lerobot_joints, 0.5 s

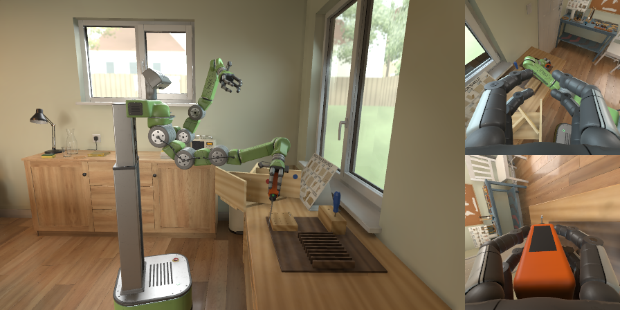R joints 21 48 37 23 2 -139 -50, 543 -579 976, -38 -64 -66, 25 62 -74, 35, tips 18 -25 145, 18 25 145, -18 26 146, -18 -24 145. L joints -23 72 69 21 102 -143 131, 476 -149 1423, 22 -82 -53, -96 -26 0, 30, tips 18 22 147, 18 -23 147, -18 -23 146, -18 23 146. Torso joints 590. Base. Camera 74 -1603 1362, 26 94 -20, 97 -26 1
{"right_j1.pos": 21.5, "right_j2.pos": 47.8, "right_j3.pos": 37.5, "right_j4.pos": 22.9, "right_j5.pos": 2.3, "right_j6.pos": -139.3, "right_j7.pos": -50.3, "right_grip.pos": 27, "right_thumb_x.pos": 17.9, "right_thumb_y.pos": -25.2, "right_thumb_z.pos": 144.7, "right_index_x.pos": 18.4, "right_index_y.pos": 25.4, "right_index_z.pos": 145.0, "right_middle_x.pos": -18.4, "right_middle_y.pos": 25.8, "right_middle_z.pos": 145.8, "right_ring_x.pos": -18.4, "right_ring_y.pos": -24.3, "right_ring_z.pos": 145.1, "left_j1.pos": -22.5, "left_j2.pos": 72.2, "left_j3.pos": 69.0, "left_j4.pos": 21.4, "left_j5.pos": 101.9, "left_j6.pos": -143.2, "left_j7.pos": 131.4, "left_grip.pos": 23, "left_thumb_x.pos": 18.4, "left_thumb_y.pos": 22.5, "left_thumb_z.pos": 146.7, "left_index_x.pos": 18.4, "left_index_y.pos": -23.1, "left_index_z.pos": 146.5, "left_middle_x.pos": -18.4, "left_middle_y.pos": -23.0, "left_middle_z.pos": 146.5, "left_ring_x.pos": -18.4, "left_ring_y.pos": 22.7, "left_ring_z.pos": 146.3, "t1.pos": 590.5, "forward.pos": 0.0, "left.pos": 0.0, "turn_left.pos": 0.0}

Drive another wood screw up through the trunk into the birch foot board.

{"right_j1.pos": 22.7, "right_j2.pos": 39.8, "right_j3.pos": 35.4, "right_j4.pos": 28.0, "right_j5.pos": -23.5, "right_j6.pos": -131.4, "right_j7.pos": -52.0, "right_grip.pos": 16, "right_thumb_x.pos": 17.3, "right_thumb_y.pos": 9.9, "right_thumb_z.pos": 127.7, "right_index_x.pos": 21.4, "right_index_y.pos": -25.6, "right_index_z.pos": 111.0, "right_middle_x.pos": -15.4, "right_middle_y.pos": -25.2, "right_middle_z.pos": 114.7, "right_ring_x.pos": -15.4, "right_ring_y.pos": 25.6, "right_ring_z.pos": 112.1, "left_j1.pos": -22.5, "left_j2.pos": 72.1, "left_j3.pos": 69.1, "left_j4.pos": 21.4, "left_j5.pos": 102.0, "left_j6.pos": -143.2, "left_j7.pos": 131.4, "left_grip.pos": 24, "left_thumb_x.pos": 18.4, "left_thumb_y.pos": 22.7, "left_thumb_z.pos": 146.8, "left_index_x.pos": 18.4, "left_index_y.pos": -23.9, "left_index_z.pos": 146.6, "left_middle_x.pos": -18.4, "left_middle_y.pos": -23.5, "left_middle_z.pos": 147.0, "left_ring_x.pos": -18.4, "left_ring_y.pos": 22.1, "left_ring_z.pos": 146.5, "t1.pos": 590.6, "forward.pos": -0.1, "left.pos": 0.1, "turn_left.pos": 0.0}
